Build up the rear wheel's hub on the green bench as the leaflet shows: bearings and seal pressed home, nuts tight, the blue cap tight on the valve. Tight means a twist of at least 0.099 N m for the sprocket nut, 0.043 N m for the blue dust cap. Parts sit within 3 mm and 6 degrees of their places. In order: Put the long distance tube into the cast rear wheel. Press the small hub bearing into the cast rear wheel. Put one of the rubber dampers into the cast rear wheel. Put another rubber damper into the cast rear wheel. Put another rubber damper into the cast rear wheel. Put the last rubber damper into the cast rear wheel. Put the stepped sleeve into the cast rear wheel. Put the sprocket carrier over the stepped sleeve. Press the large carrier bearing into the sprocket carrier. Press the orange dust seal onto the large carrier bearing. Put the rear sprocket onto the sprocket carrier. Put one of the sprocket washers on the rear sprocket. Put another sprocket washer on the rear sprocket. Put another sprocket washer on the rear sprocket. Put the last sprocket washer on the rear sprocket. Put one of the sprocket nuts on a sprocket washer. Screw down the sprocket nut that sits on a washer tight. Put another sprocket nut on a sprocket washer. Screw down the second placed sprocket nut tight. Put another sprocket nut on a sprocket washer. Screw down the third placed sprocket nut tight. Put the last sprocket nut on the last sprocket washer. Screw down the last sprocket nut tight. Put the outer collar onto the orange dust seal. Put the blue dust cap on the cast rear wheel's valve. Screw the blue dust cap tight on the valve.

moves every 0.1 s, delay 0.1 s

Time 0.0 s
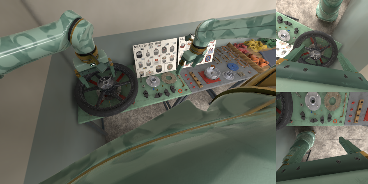C557 R567616357500600500588500548110e615532311 L458598325500600500413500451110e405542275 E471558

hold
B501498498
B503492494
L501500500 B507483488
B510475482
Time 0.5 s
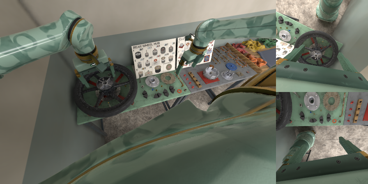C557 R568615357501600500588499548110e615532312 L458598325500600500413500451110e405542275 E471558

R503502503 B513468477
B515461472
B517454467
B520449463
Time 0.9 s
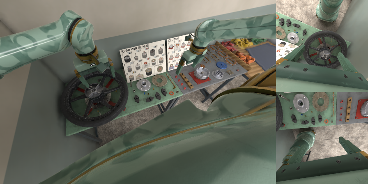C557 R568615357501600500588500548110e613532310 L458598325500600500413500451110e403542272 E471558

B521445461
B521442459
B522441458
B522441458
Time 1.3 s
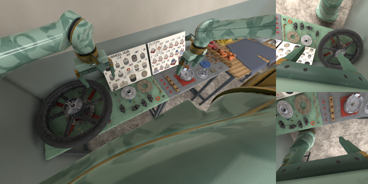C557 R567616357500600500588500548110e612532310 L458598325500600500413500451110e402542270 E471558

B522442458
B521445460
R500499499 B520448463
B518452466
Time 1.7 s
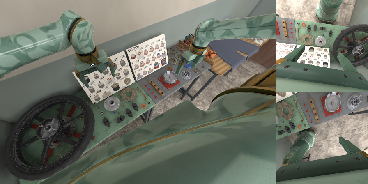C557 R567616357500600500588500548110e612532310 L458598325500600500413500451110e403542271 E471558

B516458470
B514465475
B511473481
B508480486
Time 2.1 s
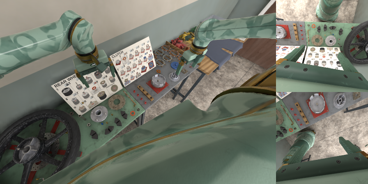C557 R567616357500600500588500548110e613532310 L458598325500600500413500451110e403542273 E471558

B504489492
hold
hold
hold
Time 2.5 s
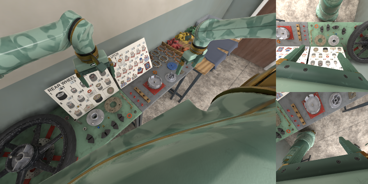C557 R567616357500600500588500548110e615532311 L458598325500600500413500451110e405542275 E471558

hold
hold
hold
hold
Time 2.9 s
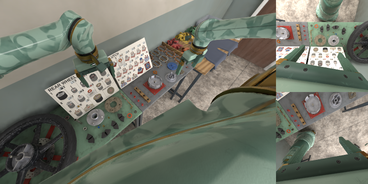C557 R567616357500600500588500548110e615532311 L458598325500600500413500451110e405542275 E471558

hold
hold
hold
E505499
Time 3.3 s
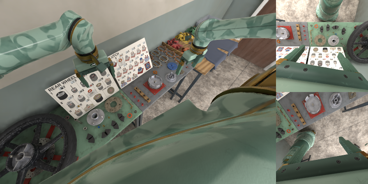C557 R567615357500600500588500548110e615532311 L458598325500600500413500451110e405542275 E471558

E523495
E553489
E586482
E615476
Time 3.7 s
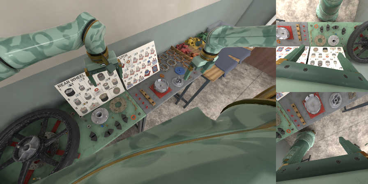C556 R583616347500600500593500536110e624533295 L470598329500600500407500463110e411543287 E479557

E635472
E643470
E638471
E620475
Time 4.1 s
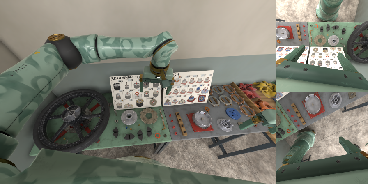C549 R631618282500600500598500479110e636534215 L527600329500600500402500520110e454545326 E512550

E591481
E555488
hold
hold
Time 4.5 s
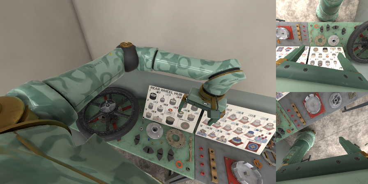C544 R639619228500600500583500444110e620536165 L560601311500600500416500555110e492546335 E534545

hold
hold
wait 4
L499502500
Re500498501 L500504500e500505500
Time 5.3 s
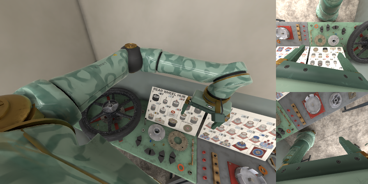C544 R639619226500600500582500443110e618536163 L562601310500600500417500556110e494546335 E535545

R500499500e499497501 L500506500e500507500
Re499498501 L499507500e500508501
Re499498501 L499509500e500509501
R499498500e498498501 L500510500e501510500
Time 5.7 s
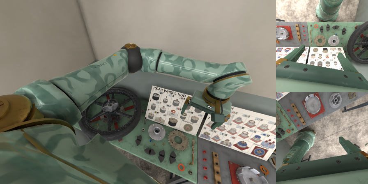C544 R639616226500600500582500443110e618532163 L561602310500600500417500556110e494546335 E535545

Re498499501 L500512499e501513501
Re497500501 L500513499e500514501
R500499500e497501501 L499514500e500515501
R500499500e496502500 L499516500e500517501
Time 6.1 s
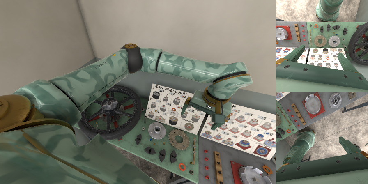C544 R638610225500600499582500443110e617526163 L561601309500600500417500556110e494545335 E535545

Re495502500 L500517500e501518501
Re495503500 L500518500e501519502
Re494504500 L500519500e501520502
Re494505500 L500520500e501521502
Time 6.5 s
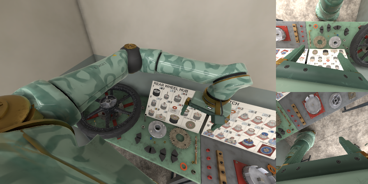C544 R638602224500600499582500443110e614519162 L561601308500600500417500556110e493545335 E535545

R500499500e494506500 L499521500e501522502
Re494506500 L499520500e501521502
R499499500e493507500 L499522500e501521502
Re492507500 L500523500e501522503
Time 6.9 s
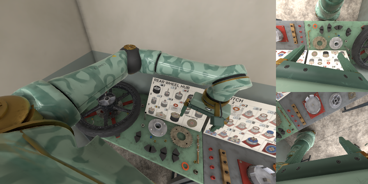C544 R637593223500600499582499442110e611512161 L560602307500600500417500556110e493546335 E535545

Re492508500 L500522500e501523503
Re492509500 L500521500e501523503
Re492509500 L499522500e501523503
Re492510500 L499523500e501523503
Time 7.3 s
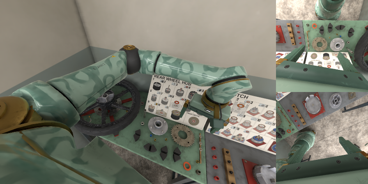C544 R636583222500600499582499442110e606506160 L559602306500600500417500556110e492546335 E535545

Re492510500 L500522500e502523503
R500499500500500500500e492509501 L500521499e502522503
Re492509501 L499520499e502521504
Re492510501 L499519500e502521504
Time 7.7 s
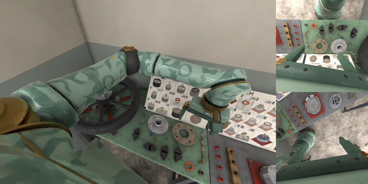C544 R635573220500600499582499442110e601501158 L558603304500600500417500557110e492547334 E535545

Re492511502 L500518500e502520504
R500500500e492511502 L500517500e502520504
Re492511502 L500516500e502520504
Re493510502 L500515500e502518504
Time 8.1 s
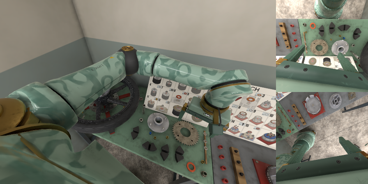C544 R633564218500600499582499442110e596496157 L556602302500600500417500556110e491547334 E535545

Re494508502 L499513500e502515503
Re495507502 L499512499e501513503
R499501499e496506502 L500511499e502512502
Re496506501 L500509500e502510502
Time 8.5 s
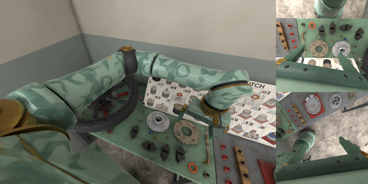C544 R632558216500600499582499442110e592494156 L555601300500600500417500556110e491547334 E535545

L500507500e501508502
L499506499e500507502
L499504499
L499503500
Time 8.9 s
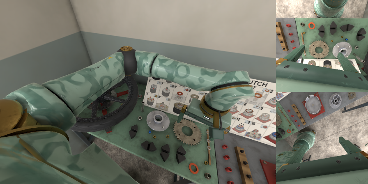C544 R631555215500600499582499442110e590493156 L554601299500600500417500556110e490548334 E535545

hold
hold
hold
L499501501499496501460
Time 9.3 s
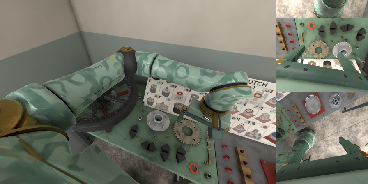C544 R631555215500600499582499442110e590493156 L554601299500600500417500556110e490548334 E535545

L497501502498490501460
R500500500 L494503505496481502460
L492505507494472502463
L491506509493465502500
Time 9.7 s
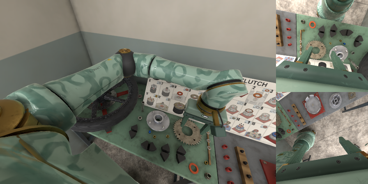C544 R631555215500600499582499442110e590493156 L552602301498600495407500537046e489550335 E535545

L491507511492461501500e480526507
L491507511491459500500e475531507
L491507511491459499500e472530505
L492507512492459497500e470529503
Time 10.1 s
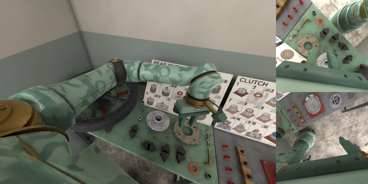C544 R631554215500600499582499442110e590492156 L548605305504598482403500478034e480560337 E535545

L492507512492459496500e468530500
L493507513493458495500e467531497
L493507514494459494500
L493507514495459493500
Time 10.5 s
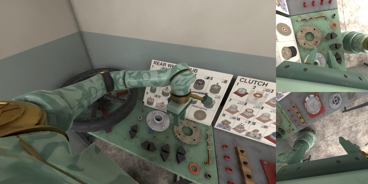C544 R631554215500600499582499442110e590493156 L545608311524595480435500424034e466573338 E535545

L493506515497459492500
L493506517498458491500e469511497
L492506517499459491500e472501501
L492506516500462492500e479495502
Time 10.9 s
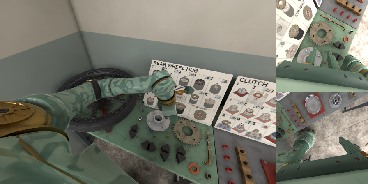C544 R631554215500600499582499442110e590492156 L542610319544590497493500400034e452582335 E535545

L492505515501466493500e486488505
L493504513502469494500e495465516
L494503511503474495500e506439525
L494502510502478496500e517424523
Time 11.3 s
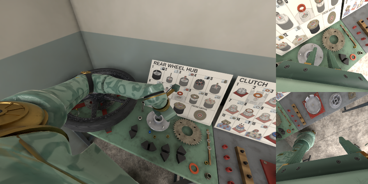C544 R631555215500600499582499442110e590493156 L540613325549584523542501409034e446575339 E535545

L493503510501478496500e530418514
L491504511502476497500e547413501
L489503514504473497500e558418488
L488502516505471497500e553449482
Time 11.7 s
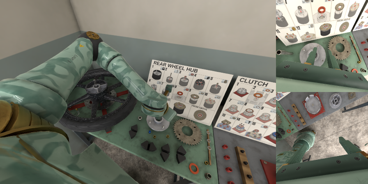C544 R631554215500600499582499442110e590493156 L537615329543580542570500429034e459540345 E535545

L487503517506468497500e543481484
L484505517507462498500e538501487
L483506517509458499500e538511487
L482505515510457499500e537515485
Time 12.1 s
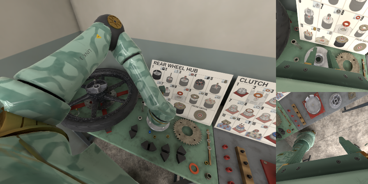C544 R631555215500600499582499442110e590493156 L531616337519573566596500473034e479528338 E535545

L480507514509458501500
R500499500501500500500 L478507514509458502500
L477508513509457503500
L477508512508457505500
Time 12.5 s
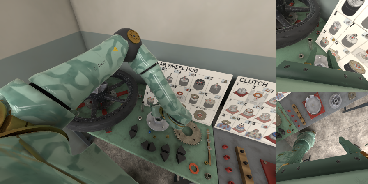C544 R631554215500600500582500442110e590493156 L522619344472562573593500536034e491535333 E535545

L479507509507459506500
R499500500 L482505505506463506500
L486504502504468506500
L490503500503475505500
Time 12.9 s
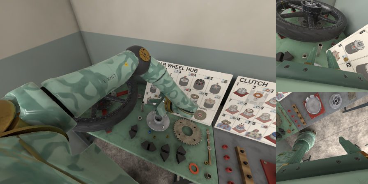C544 R631555215500600500582500442110e590493155 L513622348429551548556500583034e498545329 E535545

L493502500502483503500
L494502501501492501500
L495502502500497500500
L497501501500499500500
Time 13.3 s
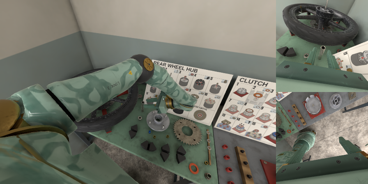C544 R631555215500600500582500442110e590493155 L511623349418547533537500593034e501550326 E535545

hold
hold
hold
L499500500
L495502502
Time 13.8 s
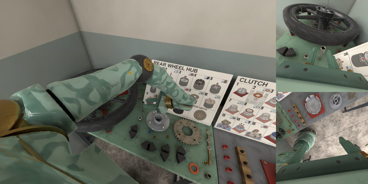C544 R631555215500600500582500442110e590493155 L510623349418547532537500593034e500551326 E535545

L490505505
L489506506
L491505505
L495502502
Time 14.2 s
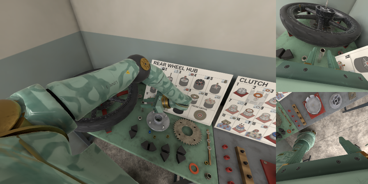C544 R631555215500600500582500442110e590493155 L507625351418547532537500593034e498551328 E535545

hold
hold
L500500500500500500490
hold
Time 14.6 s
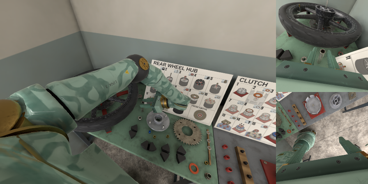C544 R631555215500600500582500442110e590493155 L506626351418547532537500593033e497552329 E535545

hold
hold
L499499500501500500484
hold
L500499500500500500500
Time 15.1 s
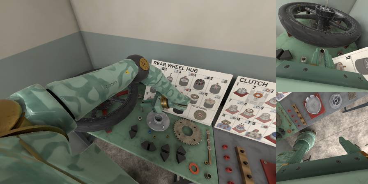C544 R631555215500600500582500442110e590493155 L506626351418547532537500593016e497552329 E535545

hold
hold
hold
L499496499
L499492499
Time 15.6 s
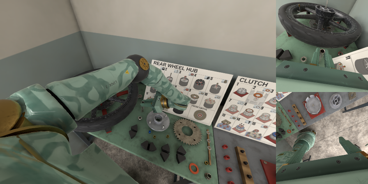C544 R631555215500600500582500442110e590493155 L506626351418547532537500593016e497552329 E535545

L500489500
L500488500
L500488500
L500488500
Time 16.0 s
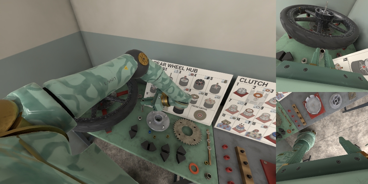C544 R631555215500600500582500442110e590493155 L506621351418547533537500593016e497548329 E535545

L500487500
L499485499
L499475500
L498466501500499500500
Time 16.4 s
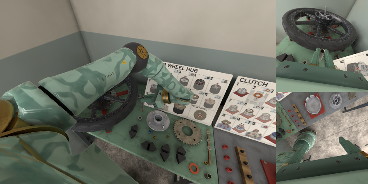C544 R631555215500600500582500442110e590493155 L506614351418547533537500593016e496543330 E535545

L490463508499497497500
L480467516498494494500
L469477524497490490500
L462486529497488488500
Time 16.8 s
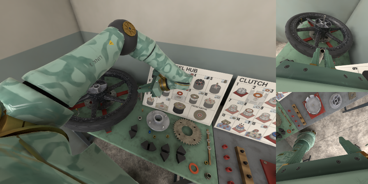C544 R631555215500600500582500442110e590493155 L500600356420553527531499595016e488530334 E535545

L459493531499488486500
L458498531500487485500
L456501530501487485500
L456503529503487485500
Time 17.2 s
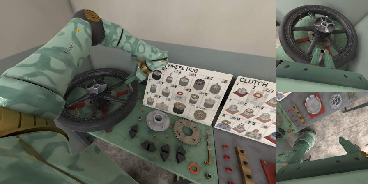C544 R631555215500600500582500442110e590493155 L482597370430571510511497599016e463526342 E535545

L455505529505486484500
L456506528507485484500
L455507528509484484500
L455508528510484484500
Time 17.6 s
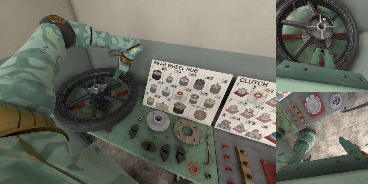C544 R631555215500600500582500442110e590493155 L463600383448585503487489599016e438529343 E535545

L455509528513483485500
L456511529515482486500
L458515529517482488500
L462519528517482490500
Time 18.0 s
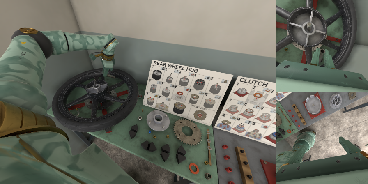C544 R631555215500600500582500442110e590493155 L443605396467594509458477588016e417536338 E535545

L473523520514486493500
L486524512509492496500
L495520505504497498500
L500513501
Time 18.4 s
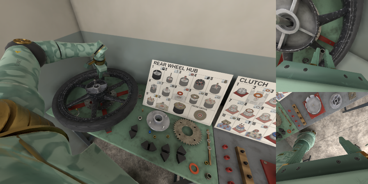C544 R631554215500600500582500442110e590493155 L433615404474594520440468573016e410543335 E535545

L501506499501500500500
hold
hold
hold
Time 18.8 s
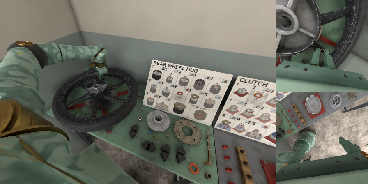C544 R631555215500600500582500442110e590493155 L433617404474594521440467573016e410544335 E535545

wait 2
L505501501499502501500
L509504502497504502500
L512506503496505503500
L514506504497505503500
